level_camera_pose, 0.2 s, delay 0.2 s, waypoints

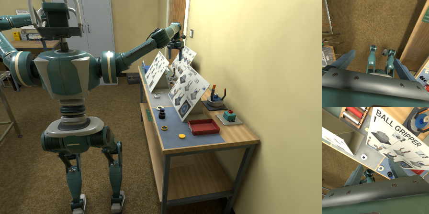R 114 346 1320, 6 100 8, 83 0 -55, 73. L -705 312 1278, 0 100 0, 99 0 17, 110. Base. Camera 684, 2 50 87, 100 -3 0
R529586580506600508583500445073 L324578569500600500599500517110 B500500500

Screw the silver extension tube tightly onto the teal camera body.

R529587580505600508583500445073 B502514514
